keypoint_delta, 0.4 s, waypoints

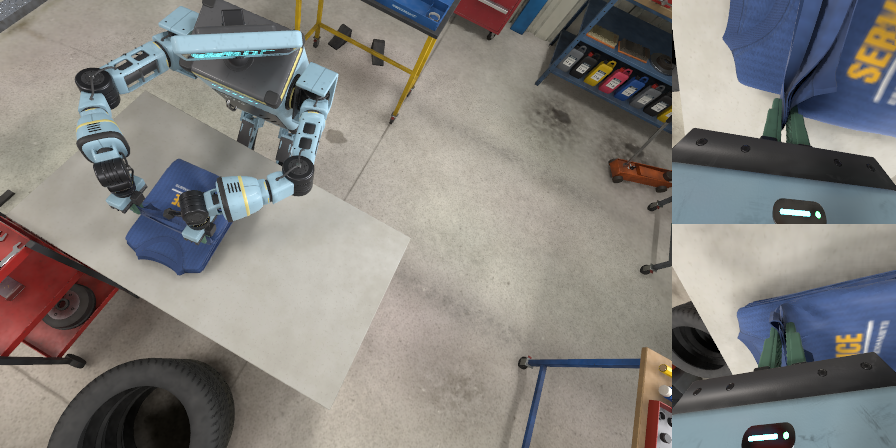R -494 1091 469, -3 100 -7, 38 8 92, 8. L -270 1091 378, -5 100 -8, 36 9 93, 8. Base. Camera 2043, 14 91 38, 99 -15 0

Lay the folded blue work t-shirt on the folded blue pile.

R488525469501501506498500498 L488524469504500505500499497 B501500500
